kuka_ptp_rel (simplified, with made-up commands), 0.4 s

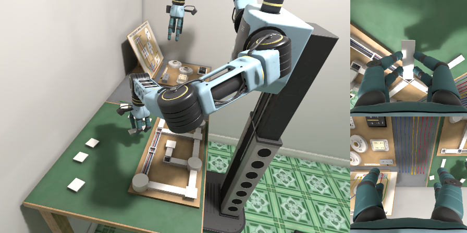R joints -17 128 26 121 -56 75 131, 390 -265 361, 0 0 -100, 0 100 0, 112, tips 19 -66 131, 19 66 131, -19 66 131, -19 -66 131. L joints 65 41 -92 97 -112 75 10, 448 155 76, 1 0 -100, 65 -76 0, 19, tips 19 16 130, 19 -18 131, -19 -18 131, -19 17 130. Torso joints 812. Base. Camera 261 776 658, 6 -79 -62, -98 -15 10

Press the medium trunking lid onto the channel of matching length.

L: PTP_REL {A1 -2.58, A2 2.99, A3 0.99, A4 7.06, A5 -3.25, A6 1.16, A7 20.93}
L: GRIP(3.8)
